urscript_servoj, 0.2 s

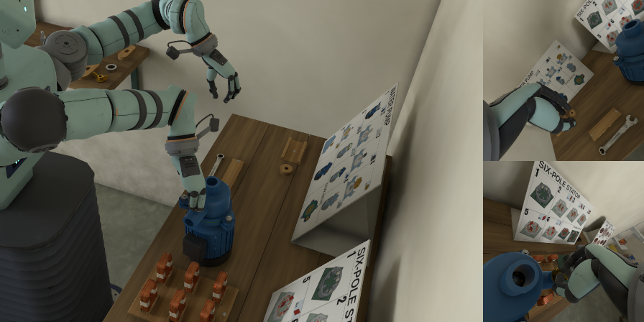R joints 136 35 -113 93 137 -106 164, 512 -76 211, -1 0 -100, 52 -85 0, 0, tips 16 30 90, 16 45 92, 6 38 53. L joints 77 78 -36 120 113 -108 85, 482 238 266, 0 1 -100, -99 14 0, 16, tips 13 -25 105, 18 -53 105, 3 -54 105. Torso joints 228. Base. Camera 702 -716 938, -12 74 -67, 97 23 8
servoj([2.3707, 0.6147, -1.9793, 1.6245, 2.3845, -1.8475, 2.8632]) # right
rq_move(255) # right
set_thumb([0.016, 0.030, 0.090]) # right
set_index([0.016, 0.045, 0.092]) # right
set_middle([0.006, 0.038, 0.053]) # right
servoj([1.3506, 1.3654, -0.6215, 2.0914, 1.9799, -1.8868, 1.4871]) # left
rq_move(205) # left
set_thumb([0.013, -0.025, 0.105]) # left
set_index([0.018, -0.053, 0.105]) # left
set_middle([0.003, -0.054, 0.105]) # left
set_torso([0.228])
set_base([0.000, 0.000, 0.0000])

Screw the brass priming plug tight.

servoj([2.4141, 0.5151, -2.0872, 1.4954, 2.6148, -1.9195, 3.0247]) # right
set_thumb([0.015, 0.038, 0.087]) # right
set_index([0.017, 0.037, 0.087]) # right
servoj([1.3548, 1.3640, -0.6237, 2.0941, 1.9814, -1.8893, 1.4927]) # left
set_thumb([0.012, -0.025, 0.105]) # left
set_base([0.000, 0.000, 0.0001])
